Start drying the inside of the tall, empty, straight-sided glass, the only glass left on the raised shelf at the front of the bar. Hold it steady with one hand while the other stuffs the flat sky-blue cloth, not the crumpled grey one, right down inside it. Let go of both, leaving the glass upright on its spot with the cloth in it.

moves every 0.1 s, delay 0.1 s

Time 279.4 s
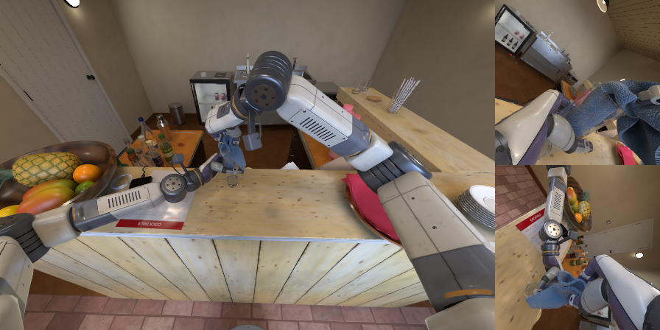C542 R487567346506589544401500513007t515527625i516553626m506545563r490543556l478542550e578563313 L493597357600507506506500400033t515495626i521444625m505450623r488444621l472427610e382586282 E502542

R498498509488501502500
R499498510488501502500
R499499509488501502500t503529490
R499498509488501502500
R499499509488501502500
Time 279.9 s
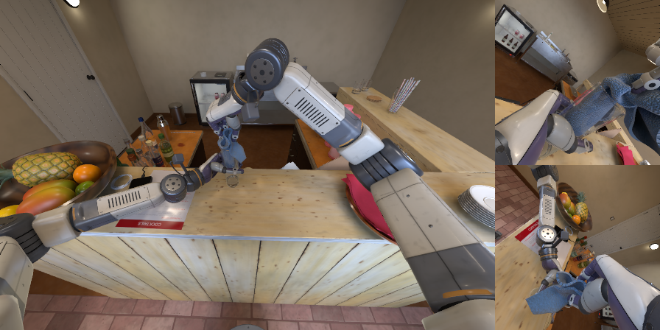C542 R486566349504597526401500515007t515527625i516553626m506545563r490543556l478542550e573562314 L493597357600507507507500400033t515495626i521444625m505450623r488444621l472427610e381586282 E502542

R499501509488501502500
R499503508489501501500
R499504508488501502500
R499505507488500502500
R499506507488500502500
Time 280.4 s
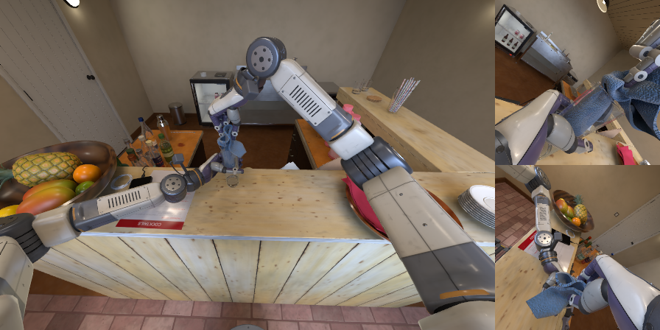C542 R485566353501600506401500517007t515527625i516553626m506545563r490543556l478542550e569562315 L493597357600507507507500400033t515495626i521444625m505450623r488444621l472427610e381586282 E502542

R500506506490500502500 Li499510497m499500500
R500508505491500502500
R500510504493500501500
R500510504495500500500
R500508502 Li500510497m501501500r501500500
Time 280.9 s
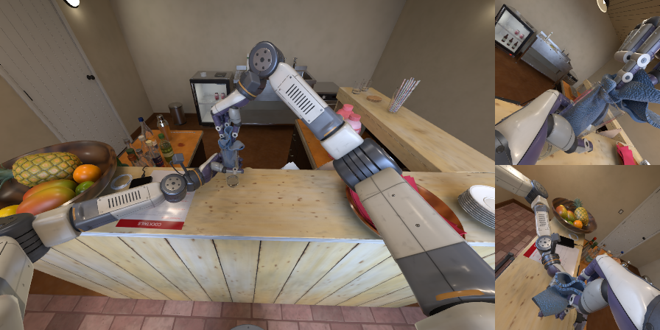C542 R485570355498599489401500517007t515527625i516553626m506545563r490543556l478542550e565563315 L493597357600507506506500400033t515494626i520443625m504450624r488444621l472427610e382586282 E502542

Li500509498
hold
Li500511496
Lt499492500i499513495r499500500
hold
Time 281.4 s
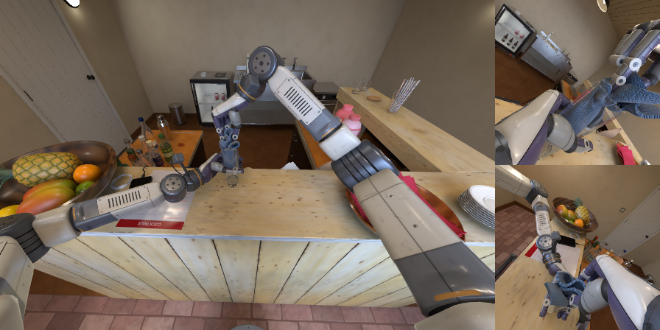C542 R485572355498599486401500517006t515527625i516553626m506545563r490543556l478542550e564564315 L493597357600507506506500400033t516494626i521441626m505450624r489443621l472427610e382586282 E502542

R500501501500500501500 Li499510497
R500503500
R500505498
R499507498 Li500512496r500501500
R499507498e505502499
